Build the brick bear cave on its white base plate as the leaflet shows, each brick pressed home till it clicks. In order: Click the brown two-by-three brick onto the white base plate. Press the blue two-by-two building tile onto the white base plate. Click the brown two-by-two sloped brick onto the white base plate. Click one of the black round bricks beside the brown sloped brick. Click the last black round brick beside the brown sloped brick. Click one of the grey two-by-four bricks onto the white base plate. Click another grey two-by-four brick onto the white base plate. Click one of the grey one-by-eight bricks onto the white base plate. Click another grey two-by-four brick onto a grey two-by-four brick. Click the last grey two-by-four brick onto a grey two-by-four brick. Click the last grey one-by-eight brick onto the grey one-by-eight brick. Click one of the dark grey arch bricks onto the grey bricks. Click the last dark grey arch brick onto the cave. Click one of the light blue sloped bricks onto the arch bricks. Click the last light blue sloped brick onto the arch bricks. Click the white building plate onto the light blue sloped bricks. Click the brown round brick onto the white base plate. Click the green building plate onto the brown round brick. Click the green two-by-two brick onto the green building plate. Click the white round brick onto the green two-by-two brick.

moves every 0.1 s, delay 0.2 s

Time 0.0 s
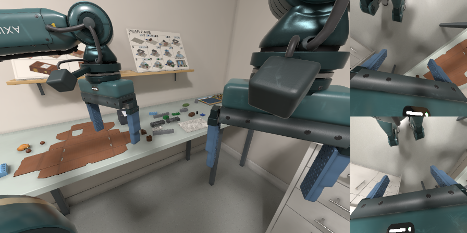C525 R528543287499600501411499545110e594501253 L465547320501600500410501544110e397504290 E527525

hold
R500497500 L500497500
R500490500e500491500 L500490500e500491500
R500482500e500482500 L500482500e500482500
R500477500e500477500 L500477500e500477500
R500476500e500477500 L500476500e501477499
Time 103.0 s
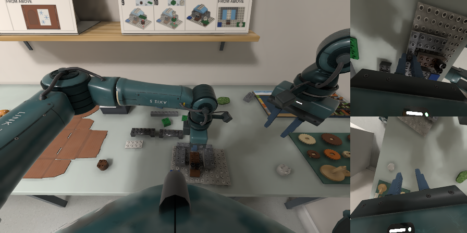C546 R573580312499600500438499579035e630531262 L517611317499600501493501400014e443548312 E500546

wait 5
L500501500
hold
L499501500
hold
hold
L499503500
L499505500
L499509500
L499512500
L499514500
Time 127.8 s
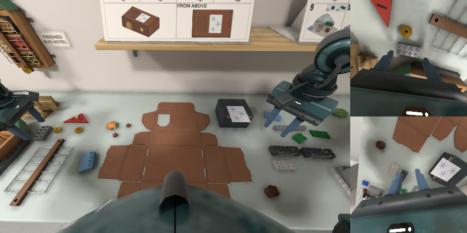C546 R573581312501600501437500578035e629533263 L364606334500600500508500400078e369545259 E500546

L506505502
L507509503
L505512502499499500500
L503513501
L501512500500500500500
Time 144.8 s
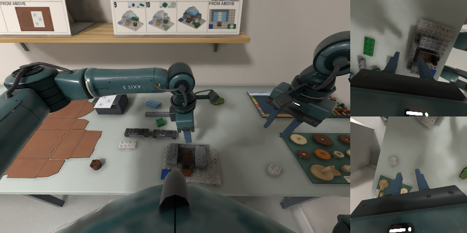C546 R573582312501600501437500578035e630534263 L510598324517598500496501400043e429546311 E500546

L463508550500498490500
L464509549500498489500
L466509547500498489500
L471510539500498490500
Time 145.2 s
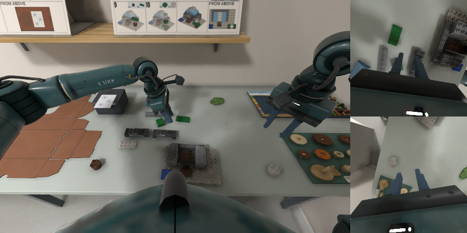C546 R573582312501600501437500578035e630534263 L494601346534594500499501400029e413551306 E500546

L478509531500498490500
L485508521500499493500
L491507512500499496500
L497504505
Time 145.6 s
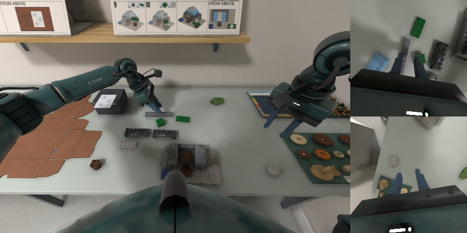C546 R573582312501600501437500578035e630534263 L483604362548588501502500400029e409557303 E500546

hold
hold
hold
hold
L503504498500501501500
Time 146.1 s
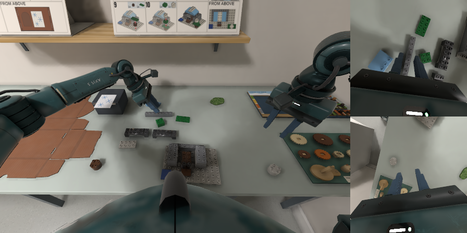C546 R573582312501600501437500578035e630534263 L481606364550587501502500400029e409558303 E500546

L505509497500502501500
L504514498500502500500
L501515499
L500513499
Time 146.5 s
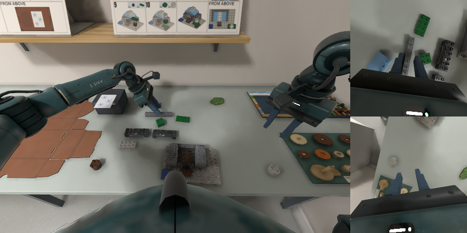C546 R573582312501600501437500578035e629534263 L483608363549587500501500400029e410559303 E500546

L500508500
L500504500
L500501500
hold
